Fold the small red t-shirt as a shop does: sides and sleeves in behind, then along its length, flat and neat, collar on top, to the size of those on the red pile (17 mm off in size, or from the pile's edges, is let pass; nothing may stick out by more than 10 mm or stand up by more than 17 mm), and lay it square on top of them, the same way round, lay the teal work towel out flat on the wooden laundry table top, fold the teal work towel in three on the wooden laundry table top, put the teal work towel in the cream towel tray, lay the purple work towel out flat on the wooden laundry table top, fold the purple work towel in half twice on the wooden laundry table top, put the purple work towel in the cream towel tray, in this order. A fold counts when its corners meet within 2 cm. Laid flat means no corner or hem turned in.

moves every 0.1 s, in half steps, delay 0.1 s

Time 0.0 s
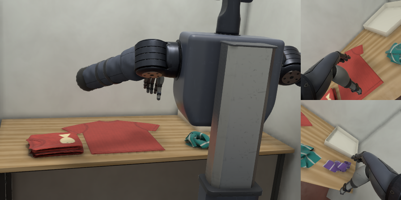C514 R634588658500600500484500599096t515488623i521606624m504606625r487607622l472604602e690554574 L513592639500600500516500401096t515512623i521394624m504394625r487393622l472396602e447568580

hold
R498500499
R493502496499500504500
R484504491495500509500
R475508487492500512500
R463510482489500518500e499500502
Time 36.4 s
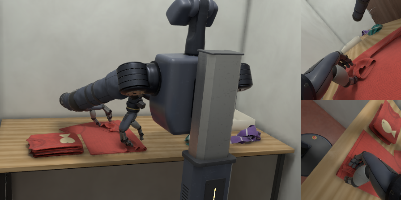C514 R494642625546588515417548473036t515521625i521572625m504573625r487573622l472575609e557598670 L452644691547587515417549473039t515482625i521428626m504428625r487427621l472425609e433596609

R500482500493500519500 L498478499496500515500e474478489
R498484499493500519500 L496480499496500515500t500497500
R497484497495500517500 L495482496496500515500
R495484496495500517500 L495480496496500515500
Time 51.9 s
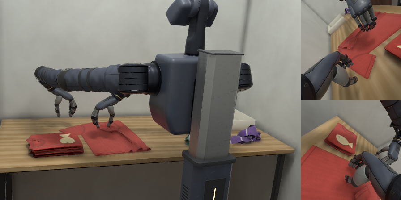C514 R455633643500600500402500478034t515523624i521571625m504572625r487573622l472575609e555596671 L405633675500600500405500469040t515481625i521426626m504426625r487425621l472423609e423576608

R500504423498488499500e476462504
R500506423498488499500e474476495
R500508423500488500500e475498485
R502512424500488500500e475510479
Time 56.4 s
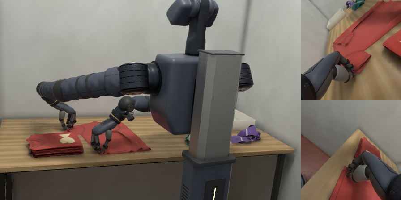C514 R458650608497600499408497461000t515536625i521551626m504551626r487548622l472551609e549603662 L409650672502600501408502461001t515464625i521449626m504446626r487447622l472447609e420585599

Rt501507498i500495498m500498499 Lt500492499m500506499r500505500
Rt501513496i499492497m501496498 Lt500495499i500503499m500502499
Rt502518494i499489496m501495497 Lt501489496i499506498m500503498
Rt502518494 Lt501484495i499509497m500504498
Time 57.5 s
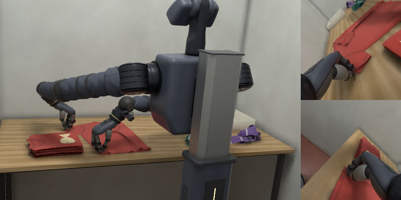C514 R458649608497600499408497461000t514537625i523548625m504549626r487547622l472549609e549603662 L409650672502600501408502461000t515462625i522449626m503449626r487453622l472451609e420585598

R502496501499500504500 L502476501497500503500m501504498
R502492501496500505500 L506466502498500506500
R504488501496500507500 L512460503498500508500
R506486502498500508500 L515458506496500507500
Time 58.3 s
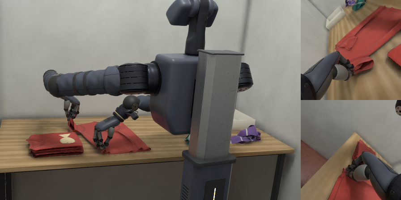C514 R459645609488599495409487461000t514537625i523548625m504549626r487547622l472549609e555605665 L413635674493600496408492461000t514460625i522449626m504449626r487453622l472451609e416579595

R512490503496500507500 L532466513496500507500
R513492506496500507500 L535468516496500507500e501480511
R513492506498500508500 L539472517496500507500e503480513
R514492508498500506500 L541474517498500508500e503480513
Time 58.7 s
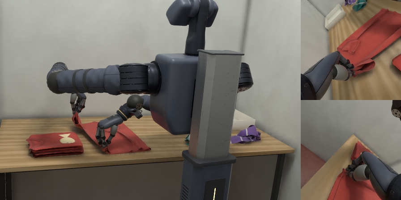C514 R461644610484598493409482461000t514537625i523548625m504549626r487547622l472549609e558606666 L419629676487599494409486461000t514460625i522450626m504449626r487453622l472451609e416576596

R513492506496500505500 L539478517498500506500e505488512
R513494506496500505500 L535484516496500505500
R510498503499500504500 L526490511497500503500
R506500502499500502500 L519494507499500504500
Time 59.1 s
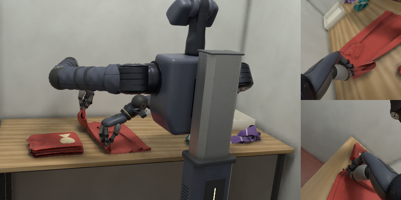C514 R464642611479597491410477462000t514537625i523548625m504549626r487547622l472549609e564607668 L428624680482598492410480462000t514460625i522450626m504449626r487453622l472451609e418573600

R502500501499500502500
L502498501
hold
hold
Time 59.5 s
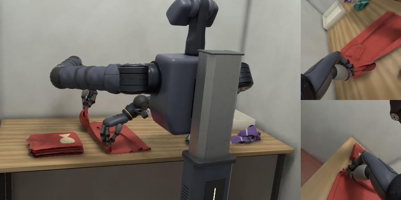C514 R465642611478597491411476462000t514537625i523548625m504549626r487547622l472549609e564607668 L429623681481598492410479461000t514460625i522450626m504449626r487453622l472451609e418572601

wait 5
L502502501
R502500501499500502500 L508502502499500502500
R506498502499500504500 L521500508499500504500
R511498505496500505500 L535494516496500505500
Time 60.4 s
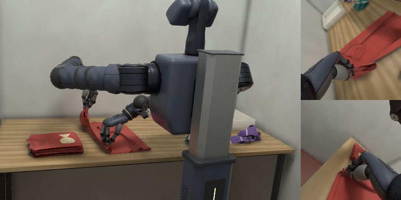C514 R465642611477597490411475462000t514537625i523548625m504549626r487547622l472549609e565608668 L431624681480598491410478461000t514460625i522450626m504449626r487453622l472451609e418572601

R517498507496500507500 L546494521495500509500
R519498507496500507500 L552498522497500510500
R519500507498500508500 L554504523497500510500
R517502507497500510500 L552508522495500509500
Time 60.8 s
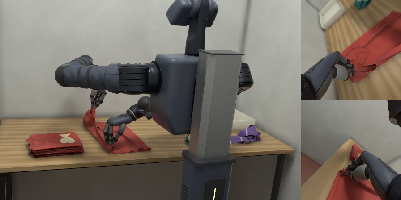C514 R468641613472595488412469463000t514537625i523548625m504549626r487547622l472549609e571610669 L442623686473596488412471462000t514460625i522450626m504449626r487453622l472451609e423572608

R517504507495500509500 L550514522495500509500e526494534
R517504507496500507500 L548518521498500508500
R515506506496500507500 L545522518498500508500
R515508506496500507500 L541528515495500509500
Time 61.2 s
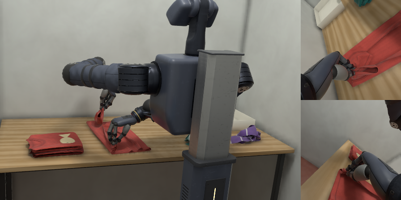C514 R472642614466593485415463464000t514537625i523548625m504549626r487547622l472549609e578612669 L452627690467593486414464463000t514460625i522450626m504449626r487453622l472451609e428572615

R513508506496500507500 L537532516495500509500
R511508505498500508500 L535536516498502508500
R512510503497500510500 L530540512497500510500
R510512503495500509500 L525540509497500510500
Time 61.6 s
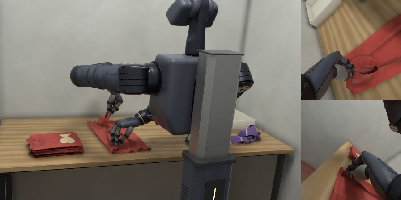C514 R474644615460590483417457465000t514537625i523548625m504549626r487547622l472549609e584614668 L459635693461590483417457464000t514460625i522450626m504449626r487453622l472451609e435574621

R505512504496500507500 L519538507498500508500
R503510503498500506500 L515534506496500505500
R502506501499500504500 L509526505499500504500
R502504501 L504514501499500504500
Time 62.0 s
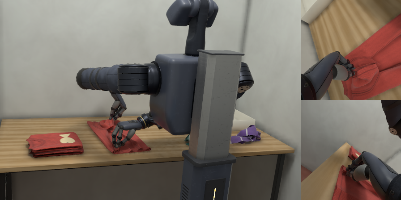C514 R475646616456588481419452465000t514537625i523548625m504549626r487547622l472549609e587615668 L462642695457588481419453465000t514460625i522450626m504449626r487453622l472451609e440577624

L500506500
L500502500
hold
hold
R502502501499500502500 L504502501
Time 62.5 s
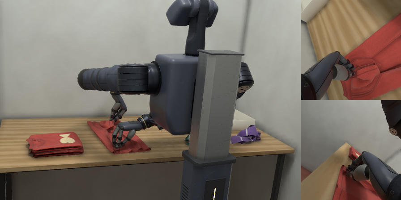C514 R475646616456588481419452466000t514537625i523548625m504549626r487547622l472549609e587615668 L462643695456588481419452465000t514460625i522450626m504449626r487453622l472451609e440578624

R506504502 L508504502
R508504502 L510506503499500502500
R508502502499500502500 L507506504
R506502502 L507506504499500502500
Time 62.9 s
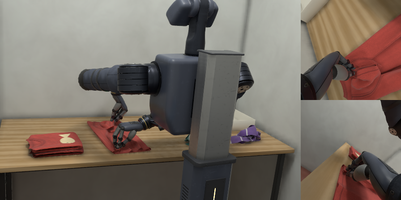C514 R476647616455587481420452466000t514537625i523548625m504549626r487547622l472549609e589615668 L463644695455587481420451465000t514460625i522450626m504449626r487453622l472451609e441578625

R506502502 L510506503
R506502502499500502500 L510508503499500502500
R506504502 L508506502
R504502501
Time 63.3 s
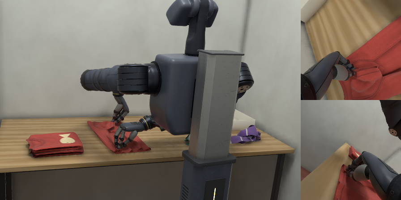C514 R477647617454587481420450466000t514537625i523548625m504549626r487547622l472549609e591615668 L465645696454587480420450466000t514460625i522450626m504449626r487453622l472451609e444579626

R502500501 L502500501
hold
hold
Rt502515495i498494498m500497499r500502500l500502500 Lt502487495i498507497m501503498r500498500l500498500
R500498500t501504498i499504501m500507500r499511501l499509501 L500498500t502499498i499497500m500494499r500491501l499493501
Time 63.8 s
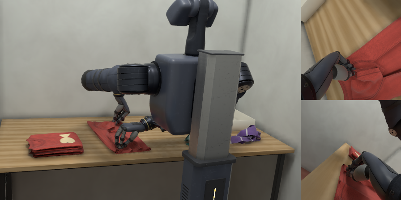C514 R478648617454587481420450466000t514537625i523549625m504549626r487547622l472549609e591615668 L465646696454587480421450466000t514460625i522450626m504449626r487453622l472450609e444579627

R500496500t501492499i500516501m500512499r500516500l499520501 L502496501t501511499i499485500m500487499r499479502l499482501
R502496501t501486500i500518501m500517500r500516500l500521500 L502494501t501516500i499482500m500487499r500480500l500481500
R502496501t501485500i499520500m500515500r501509499l501513499 L502494501t501515500i499484499m500487500e501490504
R502494501t500492500i499509499m500509500r501508499l501505499 L502496501i500493500l501493499
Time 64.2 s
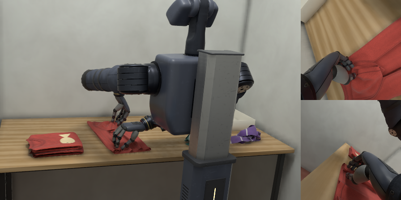C514 R478647617454587481420450466020t515529625i522564626m504564625r487563622l471569610e591615668 L466645696454587480420450466021t515471624i521435626m504436625r487433622l471432610e444579627

R502494501i499502499m500503500 L502494501t500502500m500496501
R504494501r500504500 L502494501
R502492501 L502492501
R502492501t500501500 L504492501
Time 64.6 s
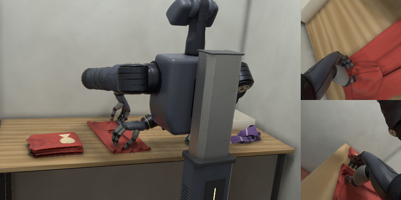C514 R478646617454587481420450466031t515524624i521570625m504569625r488569621l472572609e592614668 L466644696454587480420450466030t515476624i521431626m504431625r487430622l472428609e444577627

R502492501 L502490501
R502490501 L502490501
R502488501501500496500 L500488500501500496500
R502486501503500490500 L500484500505500491500
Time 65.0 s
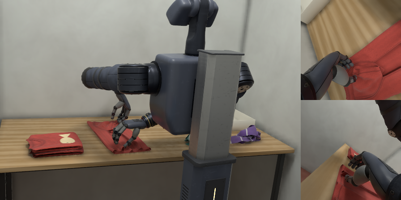C514 R479644617454587481420450466030t515524624i521569625m504569625r488570621l472572609e592614669 L467642697454587480420450466030t515476624i521431626m504431626r487430622l472428609e444576627

R500480500506500485500 L496478499506500485500
R499476498510500480500 L493474496508500479500
R497476497511500476500 L491474495511500476500
R496480499511500474500 L489476495511500476500
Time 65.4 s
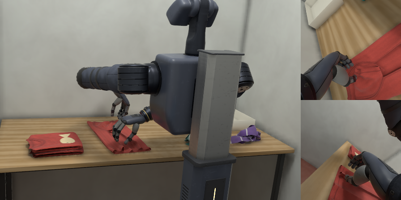C514 R479639617467594486414465464030t515525624i521569625m504569625r488570621l472572609e585609672 L466636696468594486414465463030t515476624i521431626m504431626r487430622l472428609e437576622

R496484501511500476500 L485480494511500476500
R496486501509500475500e448458517 L484482491511500476500
R496488499509500475500 L480484488509500475500
R496492499510500478500 L476486487508500477500
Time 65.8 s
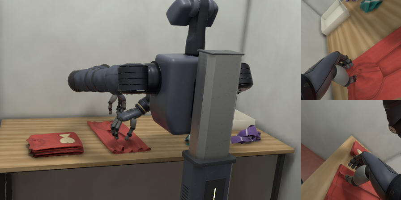C514 R479636618485599493409484462030t515525624i521569625m504569625r488570621l472572609e574601675 L463632695485599494409484461030t515476624i521431626m504431626r487430622l472428609e430579615

R496496501509500482500 L480492488507500481500
R498498501506498487500 L488496492506500487500
L495500496
R500498500501500498500
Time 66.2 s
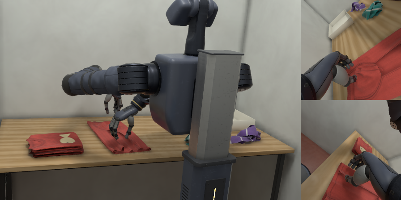C514 R479636618495600498408495461030t515525624i521569625m504569625r488570621l472572609e568597676 L460631693495600498408495461030t515476624i521431626m504431626r487430622l472428609e427581611

hold
R500500500
hold
R501500502 L494498498
R502500509 L488496497500498500500
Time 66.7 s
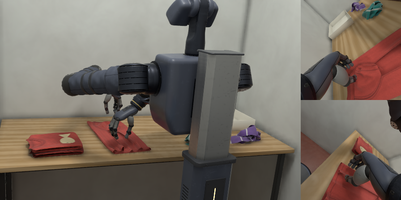C514 R479636618495600498408495461030t515525624i521569625m504569625r488570621l472572609e568597676 L460631693495600498408494461030t515476624i521431626m504431626r487430622l472428609e427581611

R504498516501500498500 L475496491501496498500e486492484
R504498524501500496500 L464494486501494498500
R502498532503500497500 L452492479501492498500
R500498537503500497500 L443490472502492499500
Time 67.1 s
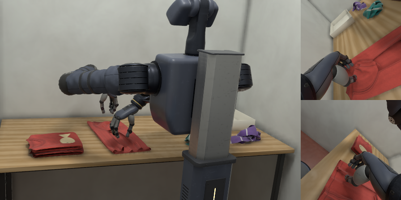C514 R479636622497600499408497461030t515525624i521569625m504569625r488570621l472572609e569595677 L454630691496600498410495457030t515476624i521431626m504431626r487430622l472428609e425580608

R495498540502500494500 L435490466502490499500
R491498539502500492500 L430488460501488498500
R488500538504500493500 L432488454501486498500
R486500538504500495500 L435488451501486498500e469490440
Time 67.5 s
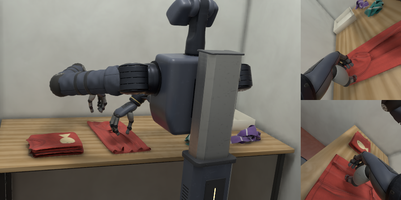C514 R478635632502600501408502461030t515525624i521569625m504569625r488570621l472572609e569591679 L438628682498600499414497449030t515476624i521431626m504431626r487430622l472428609e416580595

R486502538502500494500 L443490449501488498500e471486438
R486502538502500494500 L451492451501486498500
R484502537504500495500 L459496452501486498500
R481502538504500495500 L466496449501484498500
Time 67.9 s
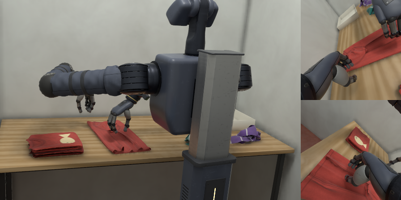C514 R475636640506600503408507461030t515525624i521569625m504569625r488570621l472572609e567589679 L427626672499600500420499440030t515476624i521431626m504431626r487430622l472428609e411578582

R480504536504500493500 L474498443501480498500
R478504535504500493500 L480500437501476498500
R476504535504500495500 L485500425500474500500
R474504534502500494500 L491500417500472500500
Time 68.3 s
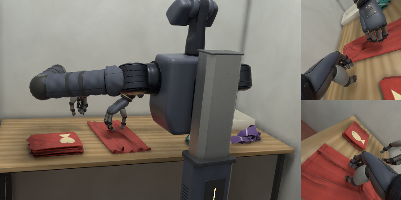C514 R470637648511599505409512461030t515525624i521569625m504569625r488570621l472572609e562587678 L422626658500600500431500427030t515476624i521431626m504431626r487430622l472428609e407575564

R472506534504500495500 L499500411500472500500
R470506533504500495500 L504500410500474500500
R468508533504500495500 L509498413499474498500
R469508531504500495500e462486486 L513500421499474498500
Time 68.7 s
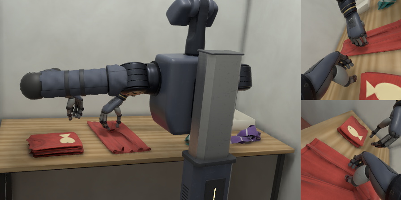C514 R465638655515599506409517461030t515525624i521569625m504569625r488570621l472572609e557586676 L423626641499600500445500416030t515476624i521431626m504431626r487430622l472428609e408570546

R470508525504500495500 L519502429500478500500
R476504520 L527502437500480500500
R484504512501500498500 L536504443498480499500
R490504508 L545508448498482499500
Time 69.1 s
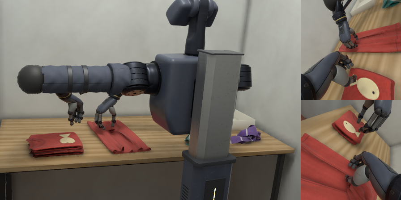C514 R459639660519598508410521461030t515525624i521569625m504569625r488570621l472572609e549584672 L429626624500600500462500407030t515476624i521431626m504431626r487430622l472428609e413559526

R495514503 L556512453500482500500
R498524501 L563514457500482500500
R500528500 L571516461500482500500e514488479
R500526500 L573516468501482498500
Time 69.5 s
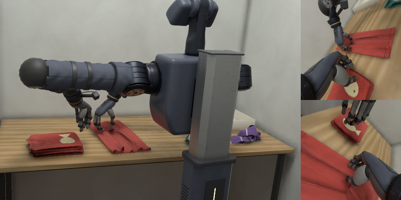C514 R458643661519598508410521461030t515525624i521569625m504569625r488570621l472572609e548585671 L440629616499600500474500404030t515476624i521431626m504431626r487430622l472428609e416555520

R502522499 L559512481501488498500
R500516500 L529508491
R499508502 L507504498498498499500
hold
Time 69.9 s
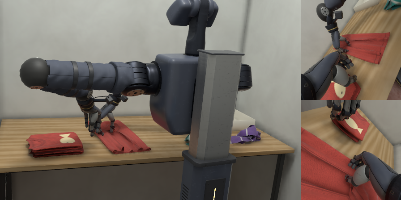C514 R458647660519598508410521461030t515525624i521569625m504569625r488570621l472572609e548588670 L450631612500600500481500402030t515476624i521431626m504431626r487430622l472428609e417554519

hold
hold
R504500501
R508500502
R507500504
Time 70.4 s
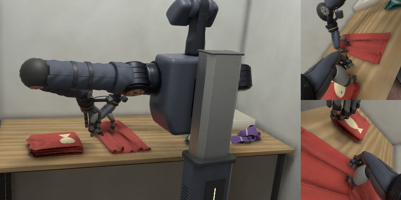C514 R458647661519598508410521461030t515525624i521569625m504569625r488570621l472572609e549588671 L449631612500600499481499402030t515476624i521431626m504431626r487430622l472428609e417555519

R507500504
R508500502
R508500502
R507500504
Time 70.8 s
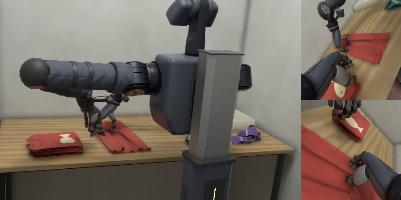C514 R460647661519598508410521461030t515525624i521569625m504569625r488570621l472572609e550588671 L449631612500600499481499402030t515476624i521431626m504431626r487430622l472428609e417555519

R509500505
R508500502
R508500502
hold
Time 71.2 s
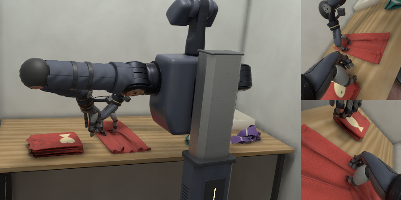C514 R461647662519598508410521461030t515525624i521569625m504569625r488570621l472572609e552588672 L449631612500600499481499402030t515476624i521431626m504431626r487430622l472428609e417555519

hold
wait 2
R500502500
R502504501
R504504501
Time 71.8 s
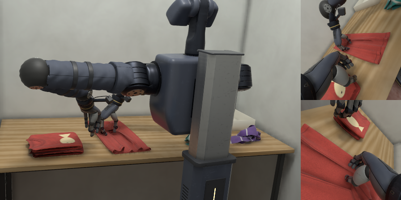C514 R462648662519598508410521461030t515525624i521569625m504569625r488570621l472572609e552588672 L449631612500600499481499402030t515476624i521431626m504431626r487430622l472428609e417555519

R507502504
R509500505
R509500505
R510500503
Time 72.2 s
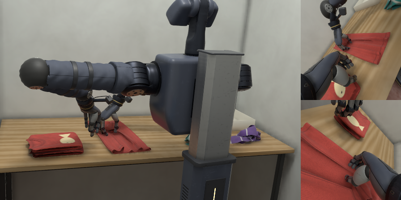C514 R463648663519598508410521461030t515525624i521569625m504569625r488570621l472572609e553589673 L449631612500600499481499402030t515476624i521431626m504431626r487430622l472428609e417555519

R508500502
R506500502
hold
hold
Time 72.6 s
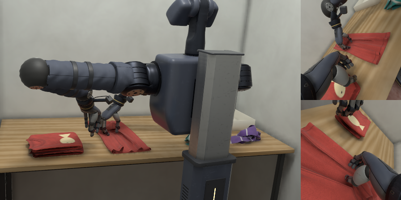C514 R465648663519598508410521461030t515525624i521569625m504569625r488570621l472572609e555589674 L449631612500600499481499402030t515476624i521431626m504431626r487430622l472428609e417555519

hold
R500496500i499500500e499490502 L502494501
R500484500e499478502 L502482501e500486500
R502468501e500466500 L500468500e501470498
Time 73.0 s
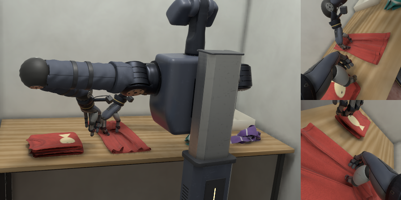C514 R465647663519598508410521461030t515525624i521569625m504569625r488570621l472572609e555588674 L450630612500600499481500402030t515476624i521431626m504431626r487430622l472428609e417554519

R502454501e500456500 L500454500e501456498
R500446500i501500500e499450502 L500446500e502450499
R500450500e499454502 L500452500e503456497
R500458500e500460500 L500458500e501462498
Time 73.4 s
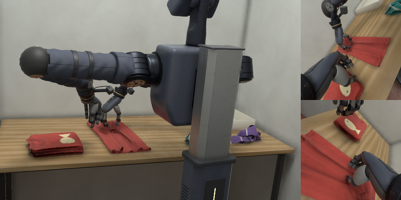C514 R465636663519598508410521461030t515525624i521569625m504569625r488570621l472572609e555577674 L449619612500600499481499402030t515476624i521431626m504431626r487430622l472428609e417544518

R500460500e500460500 L500460500e500460500
R500462500e500462500 L502462501e499460502
R500472500e501468498 L502472501e497466503
Re497480497 Le495480505
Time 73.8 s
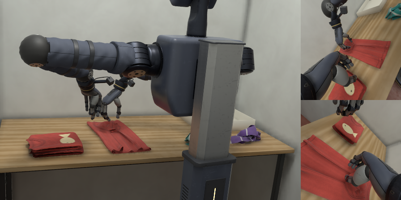C514 R465628663519598508410521461030t515525624i521569625m504569625r488570621l472572609e555569674 L450611612500600499481499402030t515476624i521431626m504431626r487430622l472428609e417536519

R500498500
hold
hold
hold
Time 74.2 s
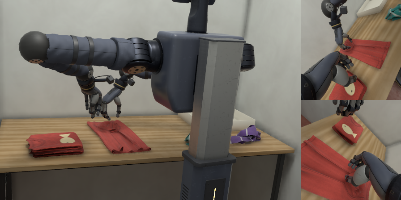C514 R465628663519598508410521461030t515525624i521569625m504569625r488570621l472572609e555568674 L450611612500600499481499402030t515476624i521431626m504431626r487430622l472428609e417535519

R507498498500504500500t500497500i500503500m500503500r500503500l500503500 L500502500t500503500i500497500m500497500r500497500l500497500
R516498494499506502500 L499506502
R529500491499510504500 L501514504501498498500
R542502489498516506500 L504520507
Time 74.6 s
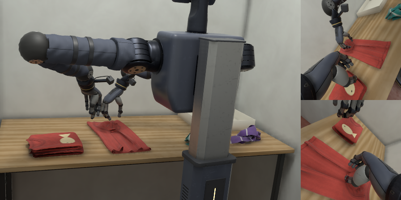C514 R467628662518598507409520464035t515522624i521572625m504572625r488572621l472574609e557568675 L449612612500600500481500402035t515478624i521428626m504428626r487428622l472426609e417535519

R559502483498522508500 L508524510501498498500
R568502477498526508500 L508528510501496498500
R571502474495528509500 L508532508501496498500
R569502473495528509500 L510532509501496498500
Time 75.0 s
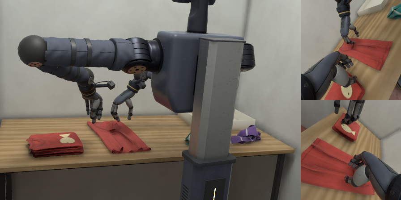C514 R481628657512599502402513483035t515522624i521572625m504572625r488573621l472574609e576571680 L451619615502600500484500401036t515478624i521428626m504428626r487427622l472425609e414539524

R564504472495530509500 L514532508501496498500
R558504470495530509500 L515530506501494498500
R550506470495530509500 L515528504501494498500
R544506468497530510500 L520526503501494496500
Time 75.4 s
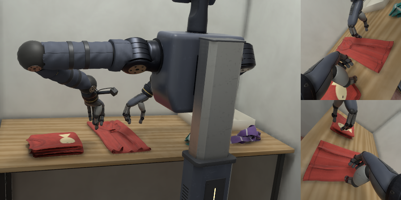C514 R494629651505600497400505505036t515522624i521572625m504572625r488573621l472574609e591577679 L454626616504600500488501401036t515478624i521428626m504428626r487427622l472425609e412544529

R534508466498530508500 L525526500501494496500
R525508463496528507500 L527524499503494497500
R519510462496530507500 L529524500503494497500
R517512461498530506500 L530524498501492496500
